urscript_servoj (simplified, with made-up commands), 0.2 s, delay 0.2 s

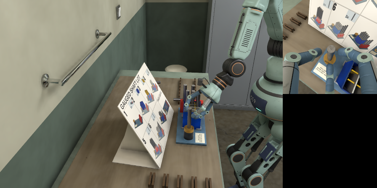R joints -27 25 125 33 -26 97, 508 214 145, 70 14 -70, -15 -93 -34, 40, tips 0 -28 146, 24 14 146, -24 14 146. Torso joints 280. Base. Camera 873 1106 750, -15 -87 -47, -98 18 -3
servoj([-0.4712, 0.4364, 2.1869, 0.5728, -0.4522, 1.6857])
rq_move(184)
set_thumb([0.000, -0.028, 0.146])
set_index([0.024, 0.014, 0.146])
set_middle([-0.024, 0.014, 0.146])
set_torso([0.280])
set_base([0.000, 0.000, 0.0000])

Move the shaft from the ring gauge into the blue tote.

servoj([-0.3381, 0.4029, 1.9155, 0.2505, 0.2574, 1.8862])
rq_move(183)
set_middle([-0.023, 0.014, 0.147])
set_base([0.000, 0.000, -0.0002])
